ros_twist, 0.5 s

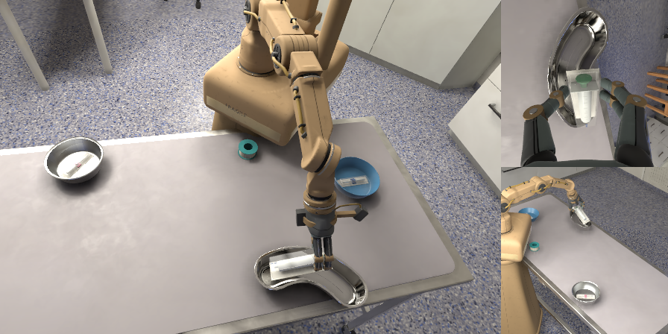R 431 385 912, 26 37 -89, 78 47 42, 40, tips 0 -27 122, 10 27 123, -10 27 123. Camera 749 339 1529, -55 -24 -80, -52 85 11

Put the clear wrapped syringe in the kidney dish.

twist: {linear: {x: 0.001, y: -0.005, z: -0.074}, angular: {x: -0.02, y: 0.01, z: -0.02}}
gripper: {position: 0.025}
thumb: {thumb_x: 0.000, thumb_y: 0.000, thumb_z: 0.000}
index: {index_x: 0.000, index_y: 0.000, index_z: 0.000}
middle: {middle_x: 0.000, middle_y: 0.000, middle_z: 0.000}
